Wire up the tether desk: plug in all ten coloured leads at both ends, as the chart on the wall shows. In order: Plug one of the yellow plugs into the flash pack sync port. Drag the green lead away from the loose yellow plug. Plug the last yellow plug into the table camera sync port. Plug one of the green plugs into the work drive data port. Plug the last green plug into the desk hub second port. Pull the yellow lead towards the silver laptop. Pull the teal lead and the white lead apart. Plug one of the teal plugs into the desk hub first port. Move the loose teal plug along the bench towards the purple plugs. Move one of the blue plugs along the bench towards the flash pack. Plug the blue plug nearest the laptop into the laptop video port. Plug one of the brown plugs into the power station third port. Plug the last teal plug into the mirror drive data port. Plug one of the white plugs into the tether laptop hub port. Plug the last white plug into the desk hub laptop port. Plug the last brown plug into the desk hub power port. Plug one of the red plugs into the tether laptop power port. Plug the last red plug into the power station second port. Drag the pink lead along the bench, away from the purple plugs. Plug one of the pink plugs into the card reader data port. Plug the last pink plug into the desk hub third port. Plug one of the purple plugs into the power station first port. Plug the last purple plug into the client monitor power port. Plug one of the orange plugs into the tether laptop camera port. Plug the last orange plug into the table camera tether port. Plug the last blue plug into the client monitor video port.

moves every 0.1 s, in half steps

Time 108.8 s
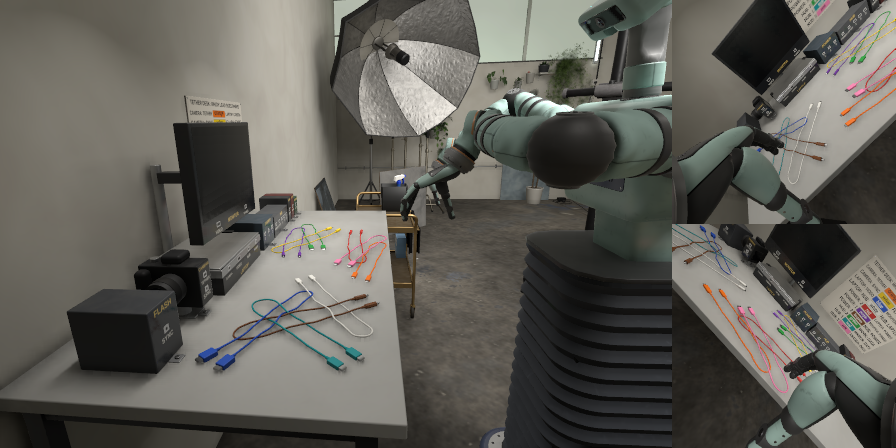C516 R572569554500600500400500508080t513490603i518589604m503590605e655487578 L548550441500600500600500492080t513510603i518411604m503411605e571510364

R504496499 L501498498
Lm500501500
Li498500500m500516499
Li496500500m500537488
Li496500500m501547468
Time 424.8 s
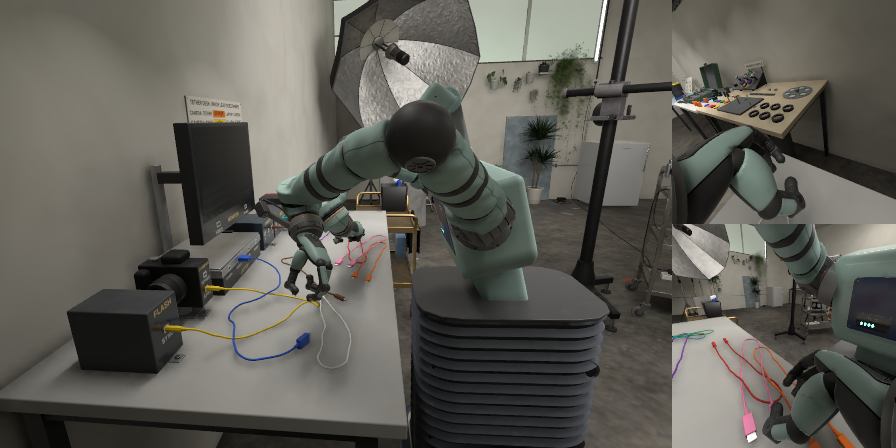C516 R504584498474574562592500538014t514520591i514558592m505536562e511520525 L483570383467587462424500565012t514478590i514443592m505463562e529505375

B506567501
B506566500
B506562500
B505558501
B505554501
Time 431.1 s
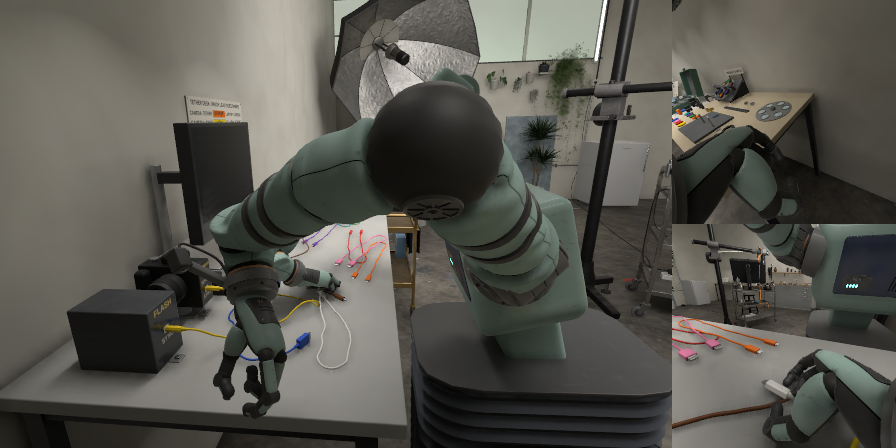C516 R489606469511575566599500484014t514521591i514558592m505537562e495540495 L472570328468587462424500565012t514478590i514443592m505463562e518505316

Rt501505500i500495500
Ri501495500
Rt500503500i500494500
Rt500502500i500500499
Rt500502500
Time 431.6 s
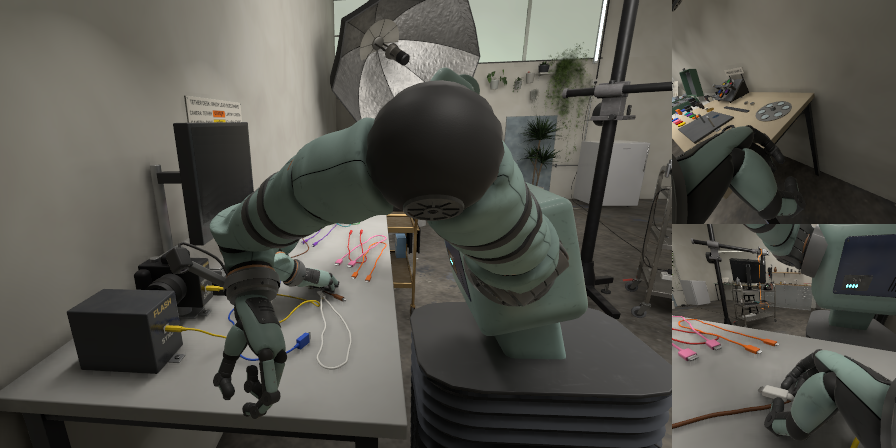C516 R489606469511575566599500484006t515526591i515552592m505537562e495540495 L473570328468587462424500565012t514478590i514443592m505463562e518505316

Rt500502500
Rt500503499
Rt500503499
Rt500504499
hold
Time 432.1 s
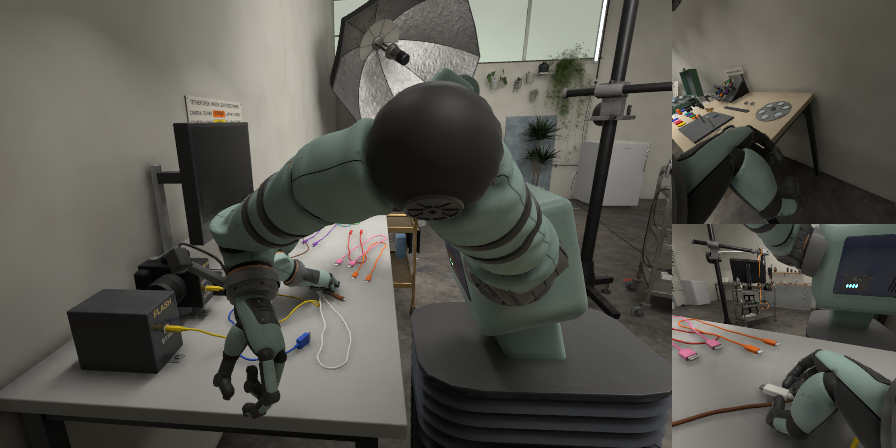C516 R489606469511575566599500484004t515528591i515554591m505537562e495540495 L472570328468587462424500565012t514478590i514443592m505463562e518505316

hold
Rt500502500
Rt500503500
hold
Rt500502498i501496499
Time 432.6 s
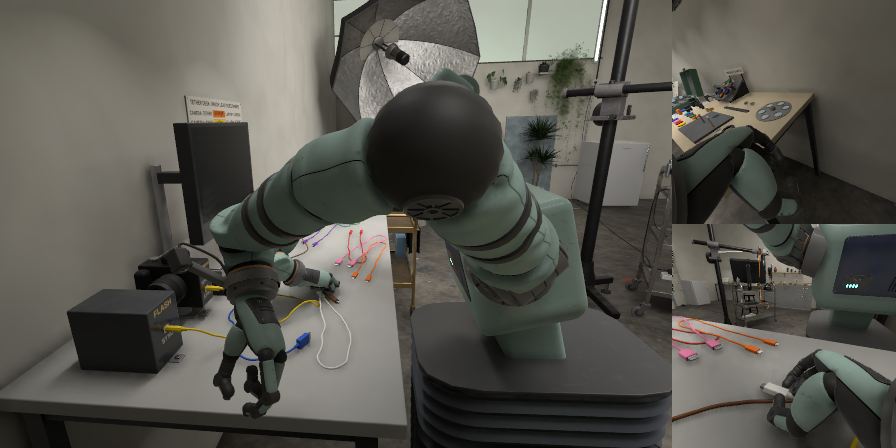C516 R489606469511575566599500484002t515530591i515554591m505537563e495540495 L472570328468587462424500565012t514478590i514443592m505463562e518505316

Rt501511492i502487494m500500498
Rt502519486i504480488m500500497
Rt503523484i505479486
Rt503521486i504482489m500500497
Rt504524483i505480487
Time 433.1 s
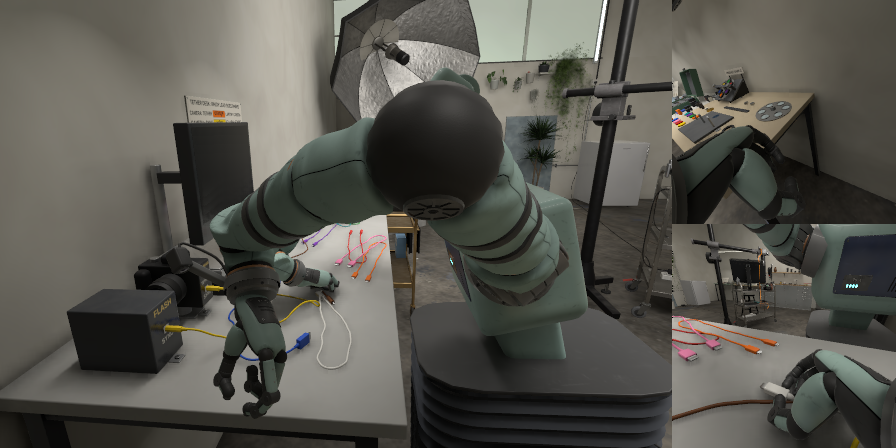C516 R489605469511575566599500484001t515530591i515551590m505537559e495540495 L473570328468587462424500565012t514478590i514443592m505463562e518505316

Rt504524482m500500497
hold
R502498501m500500497
R502486501
R502470501500498500500
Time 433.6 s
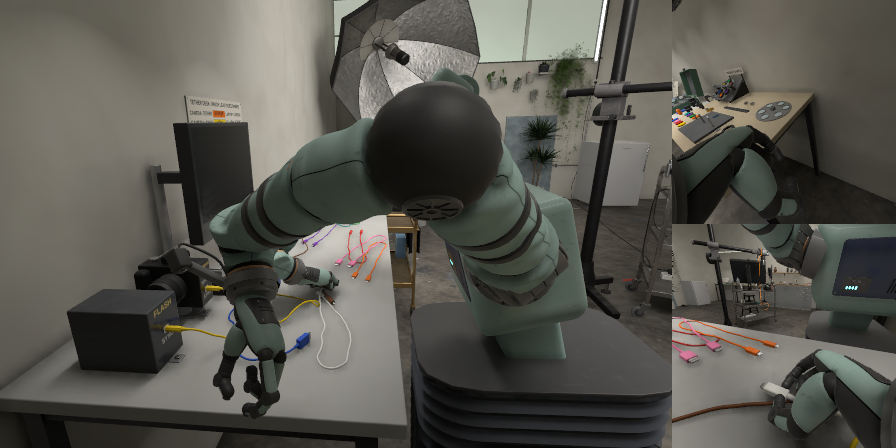C516 R489604469510574566599500484001t515530592i515551590m505537555e495539495 L472571328468587462424500565012t514478590i514443592m505463562e518505316

R503446503501488498500t503521485i504482489m500500498e504464493
R503430503501476498500t503517488i503485492m500500498
R498436509500470500500t502514491i502489495m500500498
R494450516500466500500t502516489i502487493m500501498
R486464526501464498500t502516490
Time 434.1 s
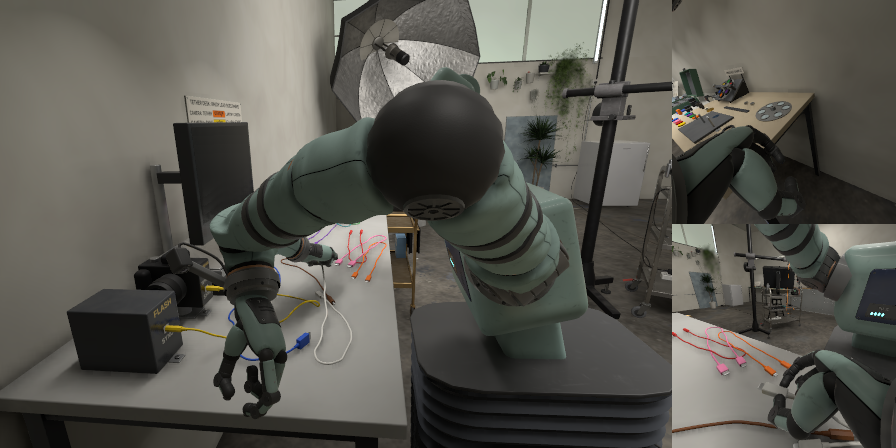C516 R487589471494574567599499510001t514530591i521550591m505538552e498524492 L473570328468587462424500565012t514478590i514443592m505463562e518505316

R480474534501464498500
R475484538502464499500t504518488i495486491
R474490540502466499500t505520487m500500501
R475494540502466499500t506521485i496483489
R476496542502464499500t507523482i501479484
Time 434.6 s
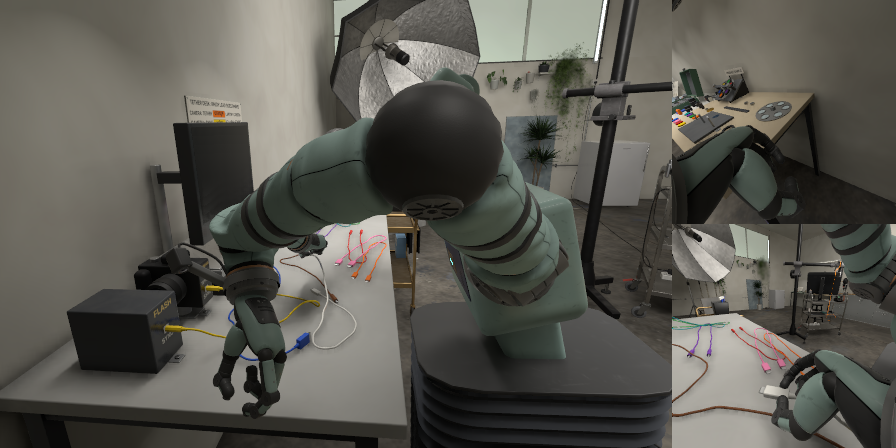C516 R479586482473574562590497543001t511531591i517551592m505538553e502515492 L472570328468587462424500565012t514478590i514443592m505463562e518505316

R474498542500464500500
R474500540500464500500i504478483
R474498540502464499500
R474498542502464499500
R474498542500464500500
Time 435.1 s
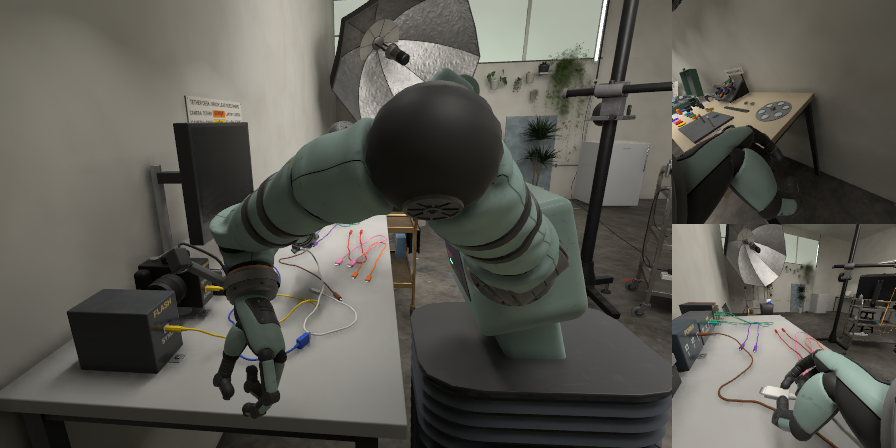C516 R470586493454574549570496571001t511531591i515551592m505538553e505510498 L472570328468587462424500565012t514478590i514443592m505463562e518505316

R472498543500464500500
R472500541502464499500
R471502537502464499500
R468502534501466502500
R465504530501466502500 L502496501
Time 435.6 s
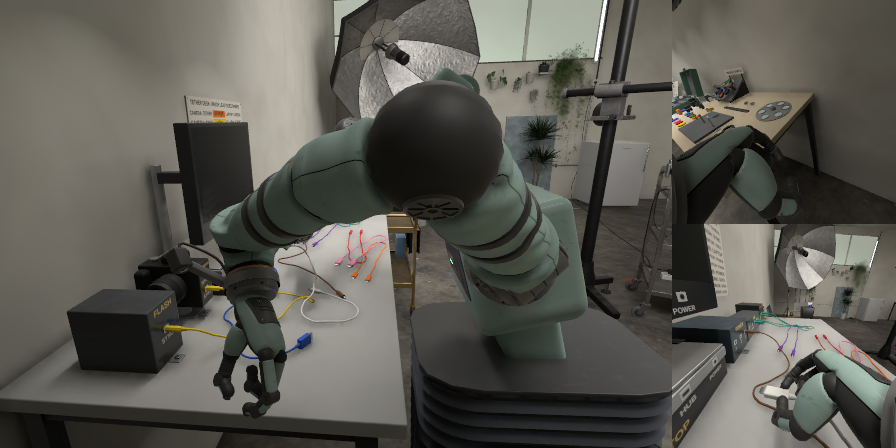C516 R460587503440574532542495591001t511531591i515551592m505538553e510508507 L472570328468587462424500565012t514478590i514443592m505463562e518505316

R462506527502464499500
R461506523502464501500
R457508518501464502500
R454510512501466502500
R455510510501474502500
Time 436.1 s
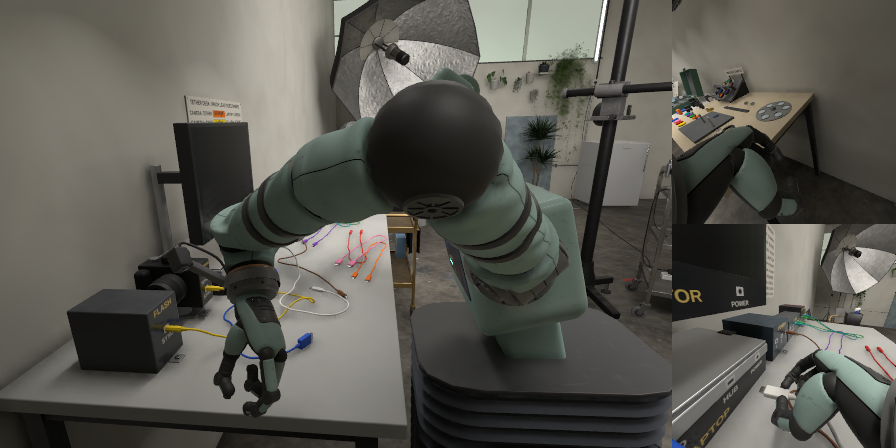C516 R448590507433574512511493599001t511531591i515551592m505538553e513511515 L473570328468587462424500565012t514478590i514443592m505463562e518505316

R462510506500484500500
R474506503
R486500502499498502500
R496498501t506520485i504481487m500500499
R500498500t505517489i503484491
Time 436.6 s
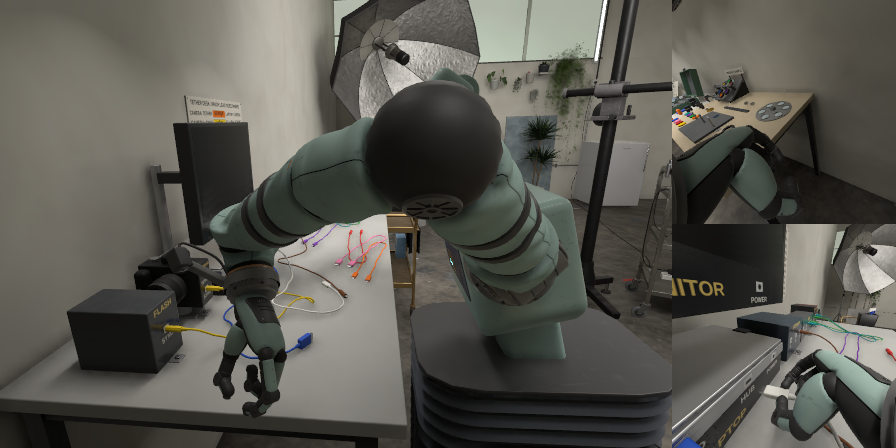C516 R442592508433573508505494600001t511531591i515551592m505538552e512513516 L472570328468587462424500565012t514478590i514443592m505463562e518505316

Rt504512492i502488493
R501498502i502489494
hold
hold
hold
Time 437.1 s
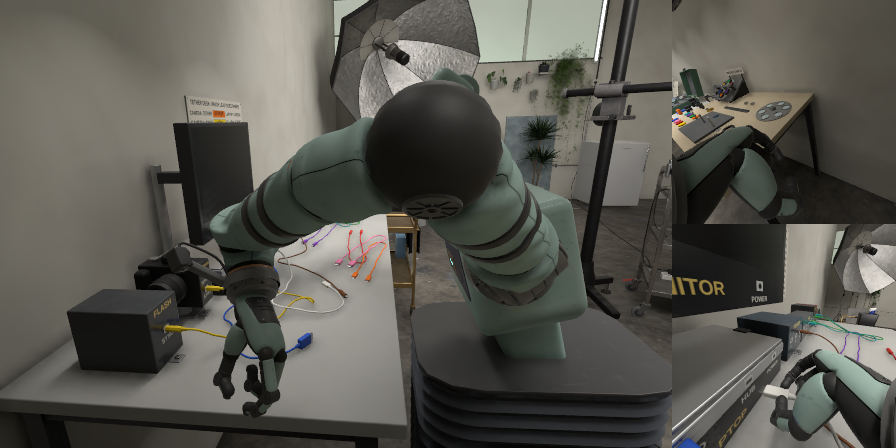C516 R442592508432573508506494600002t512530591i516551592m505538552e512514516 L472570328468587462424500565012t514478590i514443592m505463562e518505316

R498496501498506501500
R492496500496512499500
R489496499494516500500
R490496501494518500500
R490496501494516500500
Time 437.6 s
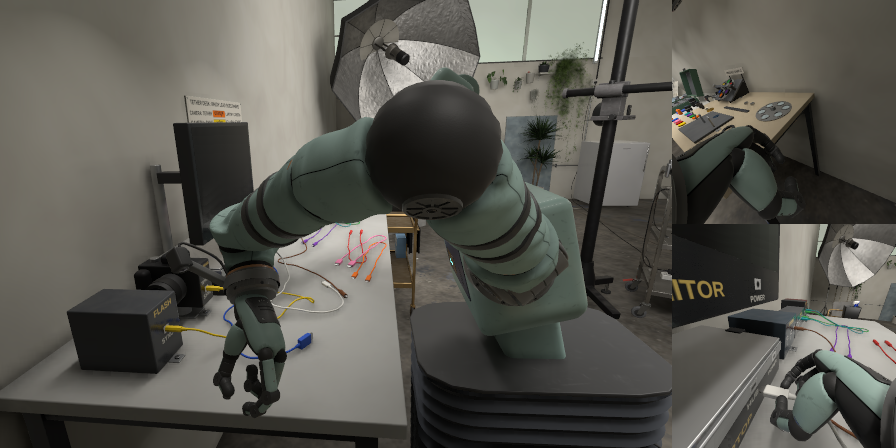C516 R439592508434574514519498598001t512531591i516551592m505538552e510515514 L472570328468587462424500565012t514478590i514443592m505463562e518505316

R490496501494512502500t502512493m500500501
R494496502496508501500
R497496503
R494496502
R492496500498502501500
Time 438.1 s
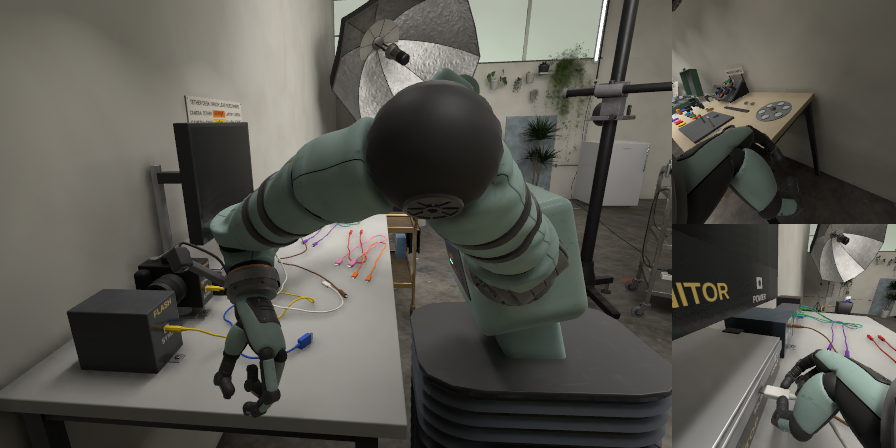C516 R437592508435574515524501597001t511531590i516552592m505538553e508516512 L473570328468587462424500565012t514478590i514443592m505463562e518505316

R488496501496506501500t504513493i502487493
R487498499496506501500t505515491i503485491
R489498499498504501500t506517490i503483489
Rt507519488i504481487
R494498502t508521486i505479485
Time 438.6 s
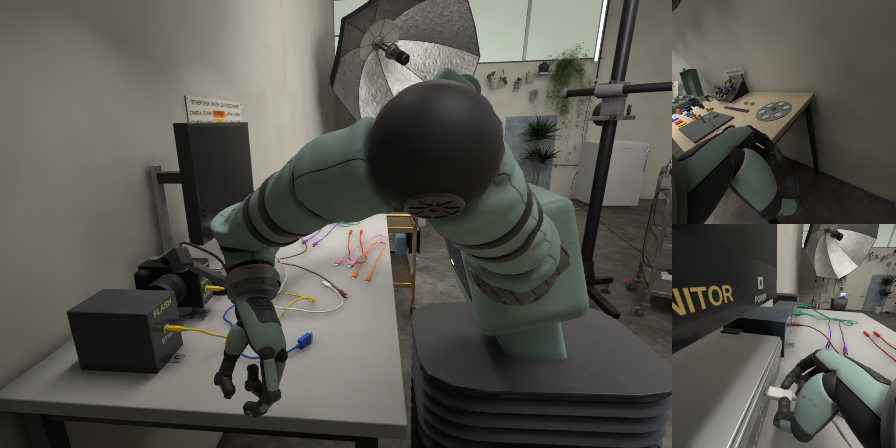C516 R436592508436575517528503596001t509531590i515552592m505538553e507518511 L473570328468587462424500565012t514478590i514443592m505463562e518505316

Rt508523484i505478483
hold
R496498501
hold
R492498502
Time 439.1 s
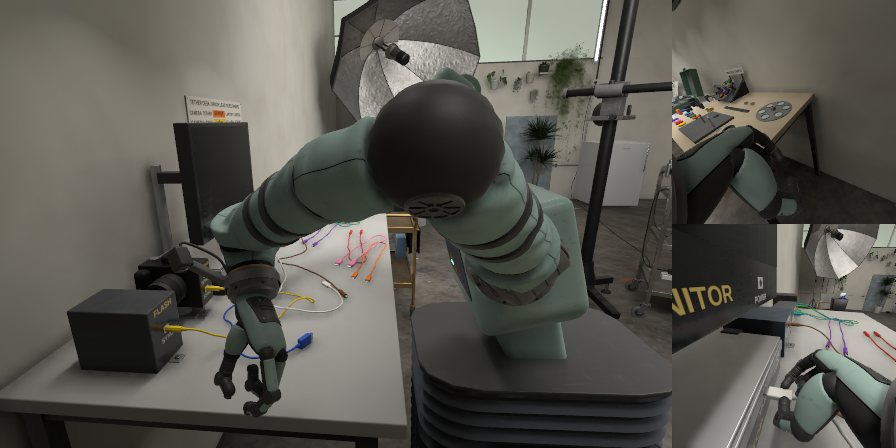C516 R436592508435575517528503596001t509531590i515552592m505538553e507518511 L473570328468587462424500565012t514478590i514443592m505463562e518505316

R490496501498502501500
R490496501498504501500
hold
hold
hold
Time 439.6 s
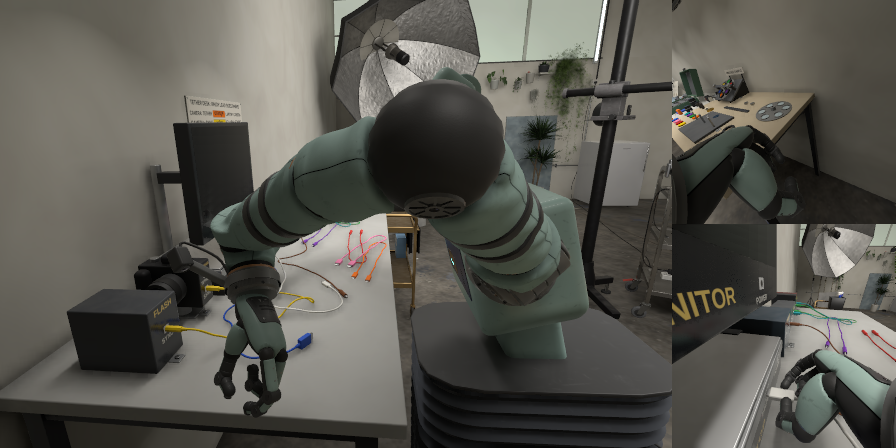C516 R435591508436575517530504595000t507532589i516552592m505538553e507518511 L473570328468587462424500565012t514478590i514443592m505463562e517505316

R492498502
R490498503498502501500
R490498501
R488500501
hold
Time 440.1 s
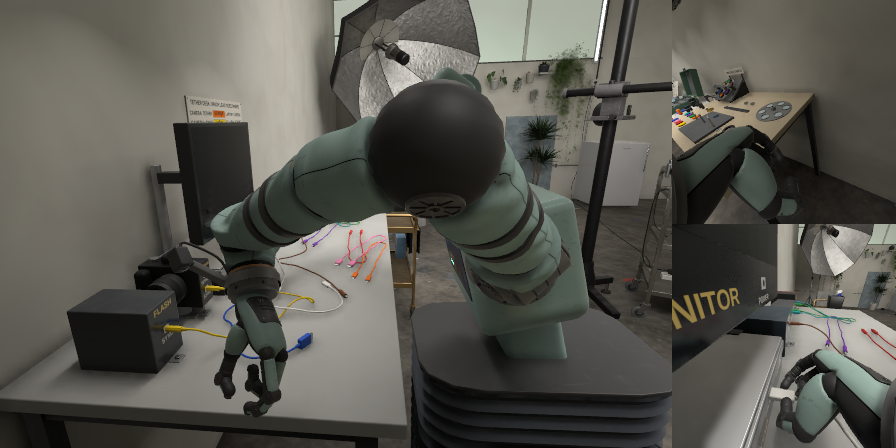C516 R434591508436575517531505595000t506532589i516552592m505538553e506518511 L473570328468587462424500565012t514478590i514443592m505463562e517505316

hold
hold
Rt512522485
R494498502
R492498502
R490498503
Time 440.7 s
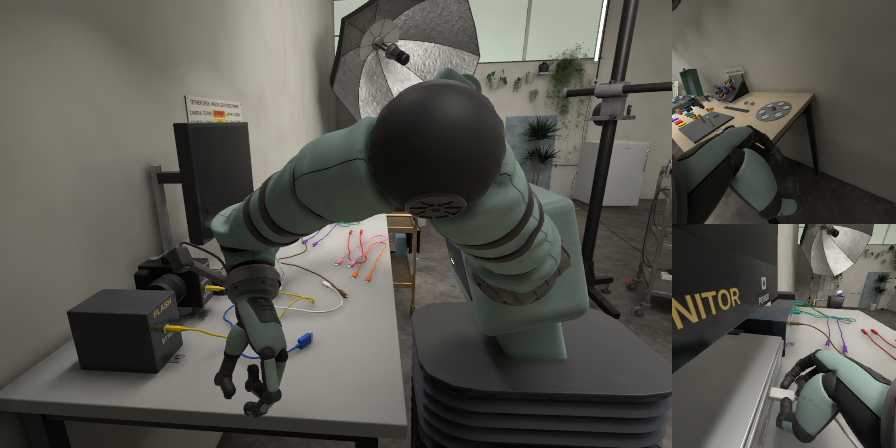C516 R434591508436575517531505595000t507532589i516552592m505538553e506518511 L473570328467587462424500565012t514478590i514443592m505463562e517505316

R488498503
hold
R488500503
hold
hold
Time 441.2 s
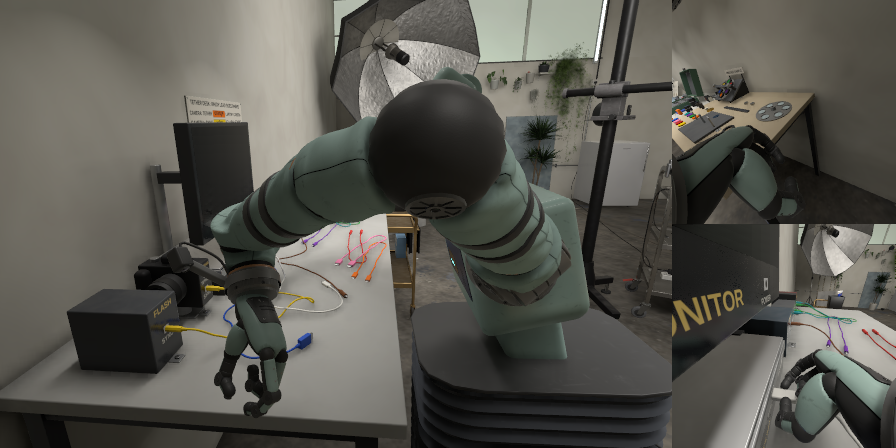C516 R433591508436575517531505595001t508532590i516552592m505538553e506519510 L473570328468587462424500565012t514478590i514443592m505463562e517505316

R492500502
hold
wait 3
R496500501t508517490i503483490
R499500502t502505498i500494498
R501500502t500499500i500501500
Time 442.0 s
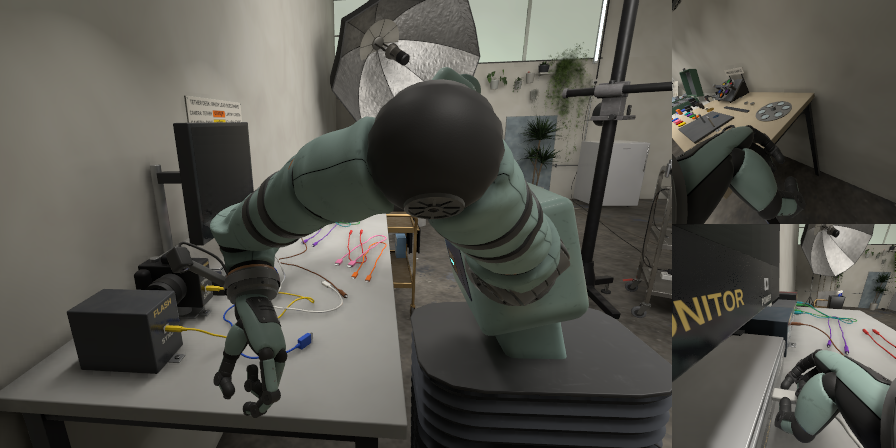C516 R433591508436575517531505595001t507531590i515552592m505538553e506519510 L473570328468587462424500565012t514478590i514443592m505463562e517505316

R502500501t500499500
R504498501t500498500i500502500
R508494500t500497500i500503500
R518484499t502493500i500505500m500499502
R530472496t504494501i499503500m500499505
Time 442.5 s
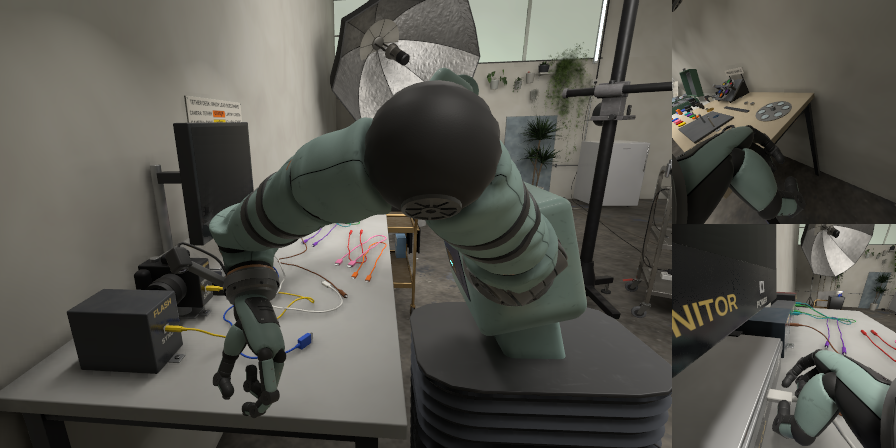C516 R435589508436575517531505595008t508526590i515556592m505537554e507517511 L472570328468587462424500565012t514478590i514443592m505463562e518505316

R551458488500504500500t505496501i499500500m500498506
R571450479500508500500t504498501m500499506
R581462462502516499500t503499500m500500505
R583482447502524499500
R582496436501528498500
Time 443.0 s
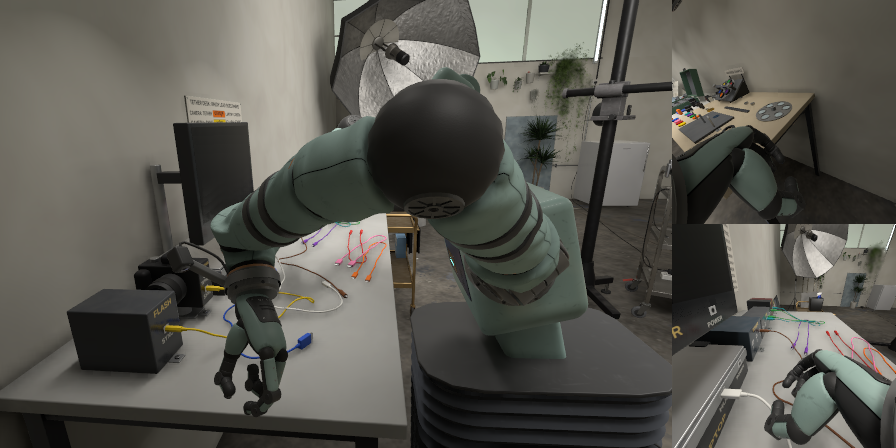C516 R456581498438574526543505590010t514523590i514556592m505536562e512506509 L473570328468587462424500565012t514478590i514443592m505463562e518505316

R581502433503528497500t501500500
R579504433503528497500
R579504433501528498500
R581504433501528498500e477514452
R582506434501528498500e475522455
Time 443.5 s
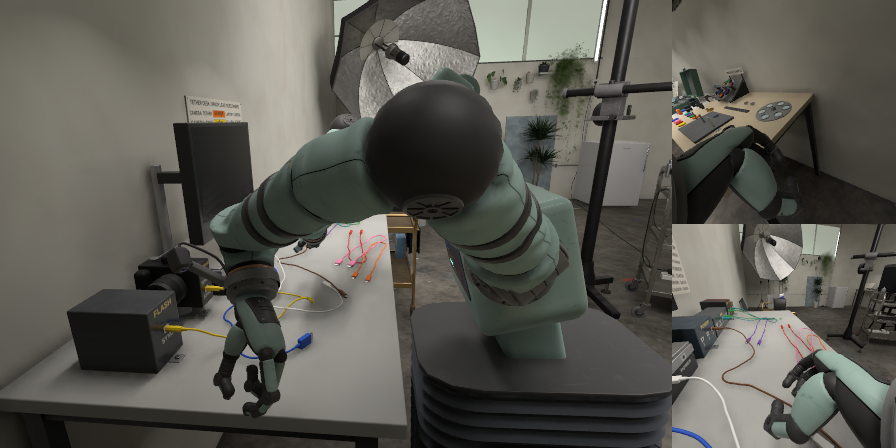C516 R478582479448574543565502576010t514523590i514556592m505537562e507506495 L473570328468587462424500565012t514478590i514443592m505463562e518505316

R580506435501528498500
R578508436501528498500
R574524443499528498500
R563538456499524498500
R533542483499516498500
